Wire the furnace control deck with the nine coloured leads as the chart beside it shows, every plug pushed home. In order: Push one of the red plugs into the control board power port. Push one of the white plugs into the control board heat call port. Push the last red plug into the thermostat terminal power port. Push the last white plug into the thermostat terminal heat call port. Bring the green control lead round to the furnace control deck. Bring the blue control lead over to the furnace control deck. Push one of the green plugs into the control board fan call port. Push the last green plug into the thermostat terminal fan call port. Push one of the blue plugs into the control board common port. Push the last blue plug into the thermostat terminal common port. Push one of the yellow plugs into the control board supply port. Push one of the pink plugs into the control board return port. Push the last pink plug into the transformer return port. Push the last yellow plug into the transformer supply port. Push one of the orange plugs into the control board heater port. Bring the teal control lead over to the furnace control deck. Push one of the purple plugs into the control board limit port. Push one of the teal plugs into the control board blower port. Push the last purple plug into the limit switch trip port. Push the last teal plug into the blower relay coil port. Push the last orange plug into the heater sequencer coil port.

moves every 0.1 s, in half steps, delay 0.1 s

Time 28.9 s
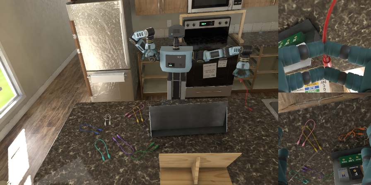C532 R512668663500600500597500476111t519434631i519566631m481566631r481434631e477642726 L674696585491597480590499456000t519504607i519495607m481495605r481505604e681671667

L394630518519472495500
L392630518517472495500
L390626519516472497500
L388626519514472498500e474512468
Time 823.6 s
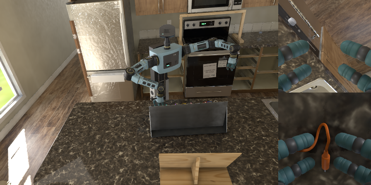C532 R520779622482598492457499590021t519481609i519519609m481519609r481480609e461697648 L701726684500600500563500578035t519526610i519474610m481475610r481526611e675680756

Rt500505500i500495500m500495500r500505500
R498504502t500505500i500495500m500495500r500505500
Rt500505500i500495500m500495500r500505500
Rt500505500i500495500m500495500r500505500
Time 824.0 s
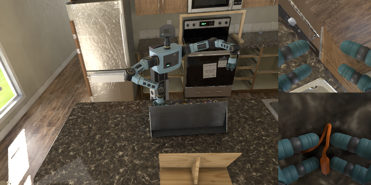C532 R520781622482598492457500590010t519487609i519514609m481513609r481486609e462698647 L701726684500600500563500578035t519526610i519474610m481475610r481526611e675680756

Rt500505500i500495500m500499500r500505500
Rt500505500i500495500m500501500r500499500
Rt500505500i500495500r500499499
Rt500505500i500495500
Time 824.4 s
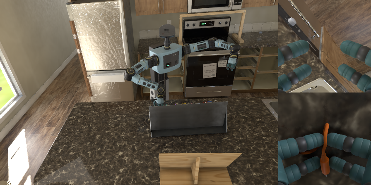C532 R520781622482598492457500590000t519493609i519508609m481513610r481487610e462698647 L701726684499600500563500578035t519526610i519474610m481475610r481526611e675680756

Rt500505499i500495499
Rt500504499i500496499
Rt500506494i500490492m500490493r500509494
Rt500511489i500482484m500482486r500517487
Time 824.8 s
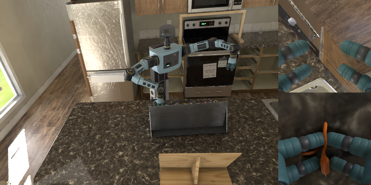C532 R520781622482598492457500590000t519495611i519508611m481513610r481486609e462698647 L701726684499600500563500578035t519526610i519474610m481475610r481526611e675680756

Rt500515485i500478476m500479480r500521481
Ri500479478
Rt500513488i500480479m500481482
hold
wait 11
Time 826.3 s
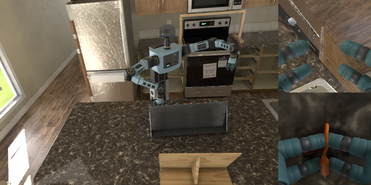C532 R520781622482598492457500590000t519497607i519506609m481510608r481489608e462698647 L701726684499600500563500578035t519526610i519474610m481475610r481526611e675680756

hold
hold
hold
hold
hold
hold
hold
hold
hold
hold
Rt500512489
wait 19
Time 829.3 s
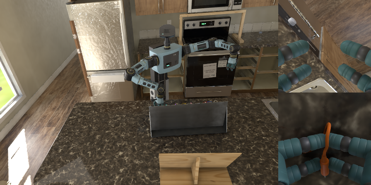C532 R520781622482598492457500590000t519497607i519506609m481510608r481489608e462698647 L701726684499600500563500578035t519526610i519474610m481475610r481526611e675680756

hold
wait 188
R498490502
R498482500
R494462499500500498500
